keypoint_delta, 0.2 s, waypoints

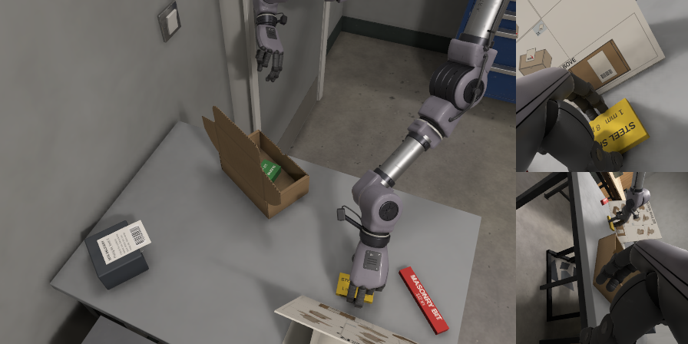R -21 896 1111, -35 87 -35, 45 -17 -88, 58, tips 15 11 124, 24 83 125, 5 83 125, -11 40 66, -27 38 60. L 182 997 439, 0 100 0, 27 0 96, 49, tips 15 -15 124, 23 -79 125, 5 -79 125, -11 -40 61, -27 -38 55. Base. Camera 1012, -4 78 62, 100 5 0

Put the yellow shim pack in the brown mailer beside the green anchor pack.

R500500500498501504502499496t500500500i500500500m500500500r500500500l500500500 L500500500496500486504500514t502474495i499515498m500514497r500500499l500500499 B500500500
